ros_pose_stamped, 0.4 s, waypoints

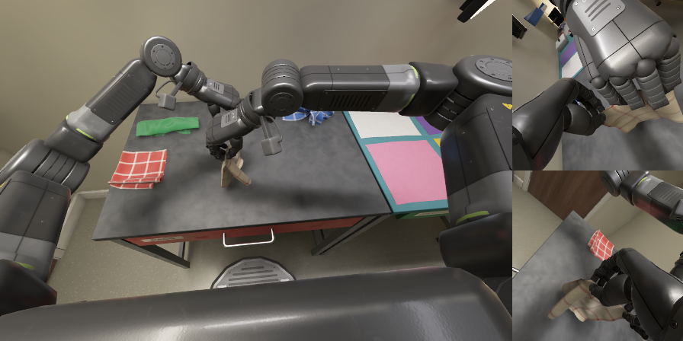R 376 42 1023, 11 6 -99, 5 100 7, 0, tips 17 42 123, 21 58 125, 4 57 125, -13 52 122, -27 54 109. L 477 31 1025, 7 -7 -99, 5 100 -7, 0, tips 16 -42 123, 21 -57 125, 4 -56 124, -12 -52 122, -28 -54 109. Base. Head -5 56. Camera 71 -6 1411, 54 -5 -84, -9 -100 0
right_pose: {position: {x: 0.3755, y: 0.0421, z: 1.0234}, orientation: {x: 0.029, y: 0.998, z: 0.032, w: 0.056}}
right_gripper: {position: 0.0000}
right_thumb: {thumb_x: 0.0169, thumb_y: 0.0421, thumb_z: 0.1227}
right_index: {index_x: 0.0208, index_y: 0.0577, index_z: 0.1253}
right_middle: {middle_x: 0.0035, middle_y: 0.0565, middle_z: 0.1247}
right_ring: {ring_x: -0.0127, ring_y: 0.0523, ring_z: 0.1215}
right_little: {little_x: -0.0272, little_y: 0.0538, little_z: 0.1092}
left_pose: {position: {x: 0.4775, y: 0.0308, z: 1.0251}, orientation: {x: 0.024, y: 0.998, z: -0.035, w: 0.037}}
left_gripper: {position: 0.0000}
left_thumb: {thumb_x: 0.0162, thumb_y: -0.0419, thumb_z: 0.1230}
left_index: {index_x: 0.0207, index_y: -0.0566, index_z: 0.1253}
left_middle: {middle_x: 0.0043, middle_y: -0.0564, middle_z: 0.1241}
left_ring: {ring_x: -0.0123, ring_y: -0.0521, ring_z: 0.1216}
left_little: {little_x: -0.0276, little_y: -0.0543, little_z: 0.1094}
base: {forward: 0.0000, left: 0.0000, turn_left: 0.000}
head: {pan: -0.087, tilt: 0.976}

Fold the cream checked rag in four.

right_pose: {position: {x: 0.3368, y: 0.0201, z: 1.0238}, orientation: {x: 0.006, y: 0.998, z: 0.034, w: 0.053}}
right_gripper: {position: 0.0001}
right_thumb: {thumb_x: 0.0167, thumb_y: 0.0520, thumb_z: 0.1191}
right_index: {index_x: 0.0209, index_y: 0.0496, index_z: 0.1226}
right_middle: {middle_x: 0.0038, middle_y: 0.0534, middle_z: 0.1234}
right_ring: {ring_x: -0.0126, ring_y: 0.0520, ring_z: 0.1214}
right_little: {little_x: -0.0271, little_y: 0.0538, little_z: 0.1092}
left_pose: {position: {x: 0.4389, y: 0.0132, z: 1.0259}, orientation: {x: 0.002, y: 0.999, z: -0.033, w: 0.033}}
left_thumb: {thumb_x: 0.0167, thumb_y: -0.0510, thumb_z: 0.1193}
left_index: {index_x: 0.0203, index_y: -0.0492, index_z: 0.1226}
left_middle: {middle_x: 0.0046, middle_y: -0.0550, middle_z: 0.1239}
left_ring: {ring_x: -0.0123, ring_y: -0.0520, ring_z: 0.1216}
left_little: {little_x: -0.0275, little_y: -0.0542, little_z: 0.1094}
base: {forward: 0.0000, left: -0.0002, turn_left: 0.000}
head: {pan: -0.085, tilt: 0.976}
